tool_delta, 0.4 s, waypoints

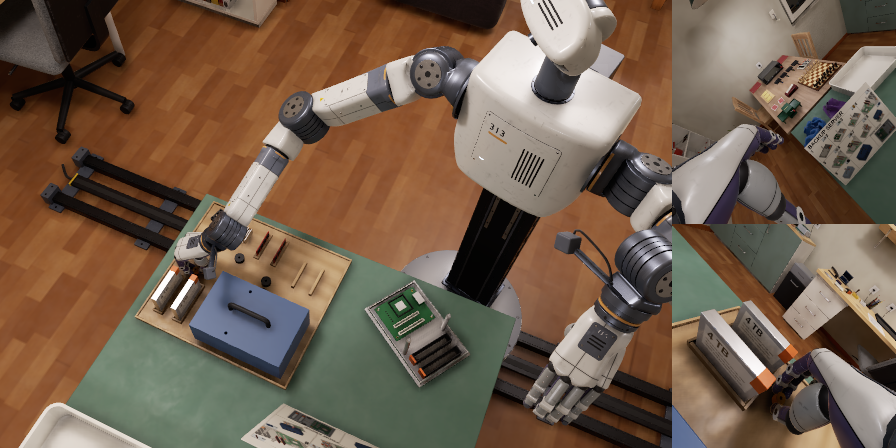R -325 1459 734, 0 100 -1, -99 0 16, 10, tips 15 32 124, 24 56 126, 7 57 126, -10 40 66, -21 39 60. L 336 884 285, 0 100 0, 62 0 79, 96, tips 15 12 123, 21 -106 124, 4 -106 125, -13 -107 122, -28 -104 102. Base. Camera 1487, 2 86 51, 100 -3 0

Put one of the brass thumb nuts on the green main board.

R500500483500500500490t501513496i498496497m499494497r500500496l501500496 L500500500 B500500500
